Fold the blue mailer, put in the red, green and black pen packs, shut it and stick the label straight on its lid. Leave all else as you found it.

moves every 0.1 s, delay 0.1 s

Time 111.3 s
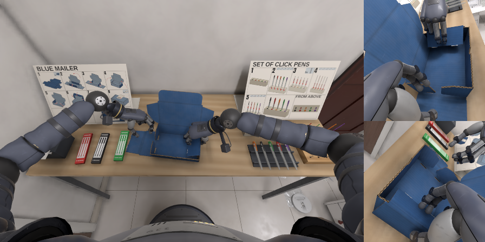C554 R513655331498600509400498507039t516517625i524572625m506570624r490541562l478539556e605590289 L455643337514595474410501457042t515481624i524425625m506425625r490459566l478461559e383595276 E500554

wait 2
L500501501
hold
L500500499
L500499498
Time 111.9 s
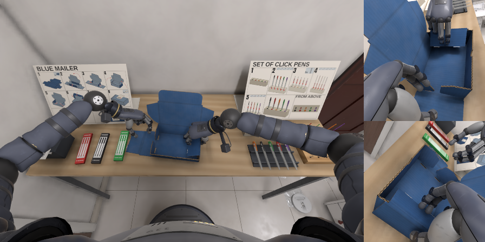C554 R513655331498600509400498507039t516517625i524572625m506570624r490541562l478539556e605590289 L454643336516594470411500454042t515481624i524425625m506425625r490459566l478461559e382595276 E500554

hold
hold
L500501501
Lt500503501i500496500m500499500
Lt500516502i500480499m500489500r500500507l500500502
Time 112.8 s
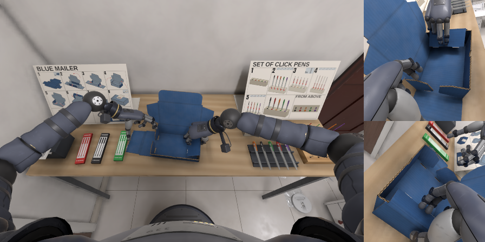C554 R513655331498600509400498507039t516517625i524572625m506570624r490541562l478539556e605590289 L454643336516594470411500454096t514519620i522382615m506388619r487436609l478454591e382594275 E500554

Lt501511490m499488492r502453490l491437484
Lr502483491l499476484
Lr501492495l501493492
L493505499499497499500
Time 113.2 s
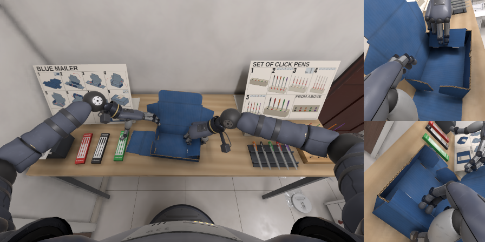C554 R513655331498600509400498507039t516517625i524572625m506570624r490541562l478539556e605590289 L454643336516594470411500454096t515536607i521370607m504370608r487372606l469378587e382594275 E500554

L483511495498493497500
L482514495497489495500
L492512499496486493500
L500512503496484492500e495502487
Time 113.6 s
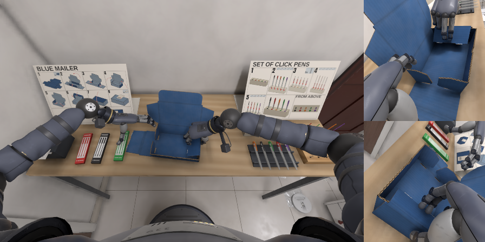C554 R514655331498600509400498507039t516517625i524572625m506570624r490541562l478539556e606590290 L449647334525592469418503443096t515536607i521370607m504370608r487370605l469375584e379594270 E500554

L503511504496483492500e496503487
L502511503496483493500
L502511502496484492500
L502511502496484492500
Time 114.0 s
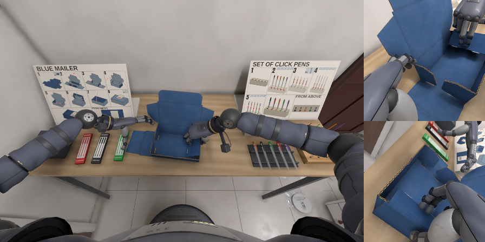C554 R513655331498600509400498507039t516517625i524572625m506570624r490541562l478539556e605590289 L451651335542586472435508425096t515536607i521370607m504370608r487370605l469375584e377596264 E500554

L503511503496484492500
L503511503496484493500
L503512502496483492500
L503511502496483492500
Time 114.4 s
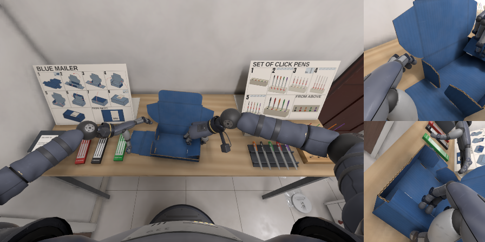C554 R513655331498600509400498507039t516517625i524572625m506570624r490541562l478539556e605590289 L452655336558579479455509411096t515536607i521370607m504370608r487370605l469375584e377599258 E500554

L503511502496484492500
L505512502497484493500
L508513501497485493500
L515513501497489495500
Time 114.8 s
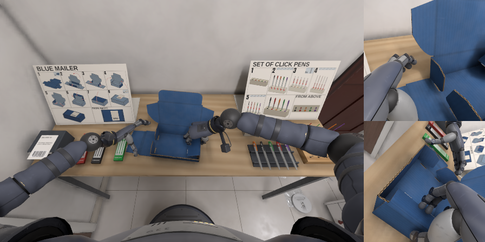C554 R514655331498600509400498507039t516517625i524572625m506570624r490541562l478539556e605590289 L455660337570571491479508402096t515536607i521370607m504370608r487370605l469375584e378602253 E500554

L520513502
L517509503500498499500
L509505501
hold
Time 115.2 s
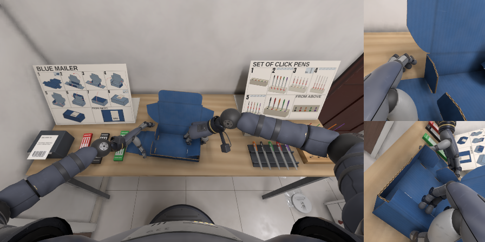C554 R513655331498600509400498507039t516517625i524572625m506570624r490541562l478539556e605590289 L462664337573568495487507401096t515536607i521370607m504370608r487370605l469375584e381606254 E500554

hold
L500501501
L505501501
L511501501e501498508
